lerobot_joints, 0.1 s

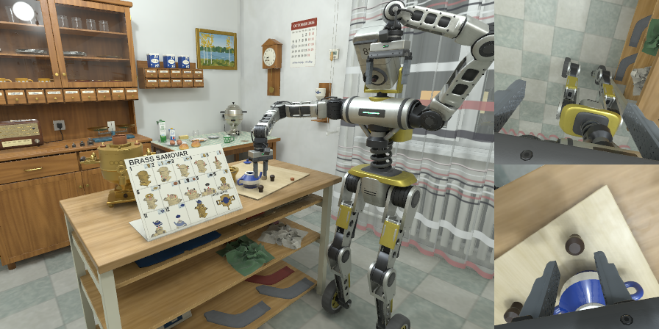R joints 83 68 -99 100 85 -76 -49, 422 -358 99, 0 0 -100, 99 -14 0, 40. L joints 158 33 -112 93 146 -107 58, 307 148 528, 0 0 -100, 0 -100 0, 110. Torso joints 465. Base. Camera 1301 661 524, -59 -76 -27, -79 62 -1
{"right_j1.pos": 83.3, "right_j2.pos": 68.4, "right_j3.pos": -98.8, "right_j4.pos": 100.3, "right_j5.pos": 84.7, "right_j6.pos": -75.6, "right_j7.pos": -49.3, "right_grip.pos": 36, "left_j1.pos": 158.2, "left_j2.pos": 33.2, "left_j3.pos": -111.6, "left_j4.pos": 93.2, "left_j5.pos": 146.2, "left_j6.pos": -107.1, "left_j7.pos": 57.5, "left_grip.pos": 100, "t1.pos": 464.9, "forward.pos": 0.0, "left.pos": 0.0, "turn_left.pos": 0.0}

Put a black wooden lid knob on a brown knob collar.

{"right_j1.pos": 81.3, "right_j2.pos": 67.8, "right_j3.pos": -99.4, "right_j4.pos": 99.4, "right_j5.pos": 83.6, "right_j6.pos": -73.3, "right_j7.pos": -49.1, "right_grip.pos": 36, "left_j1.pos": 158.2, "left_j2.pos": 33.2, "left_j3.pos": -111.6, "left_j4.pos": 93.2, "left_j5.pos": 146.2, "left_j6.pos": -107.1, "left_j7.pos": 57.5, "left_grip.pos": 100, "t1.pos": 464.9, "forward.pos": 0.0, "left.pos": 0.0, "turn_left.pos": 0.0}
